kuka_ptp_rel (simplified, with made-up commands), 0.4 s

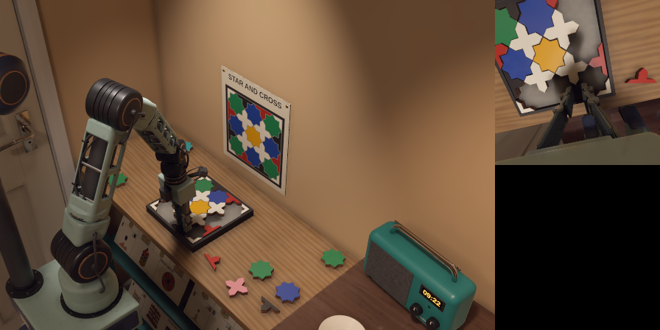R joints 0 19 22 130 -17 30 34, 391 118 45, 8 0 -100, 1 -100 0, 19. Torso joints 313. Base. Camera -295 -927 1241, 52 58 -62, 75 -67 0

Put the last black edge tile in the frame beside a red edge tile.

PTP_REL {A1 1.93, A2 -2.92, A3 1.51, A4 -0.43, A5 2.69, A6 3.04, A7 -2.88}
GRIP(34.4)
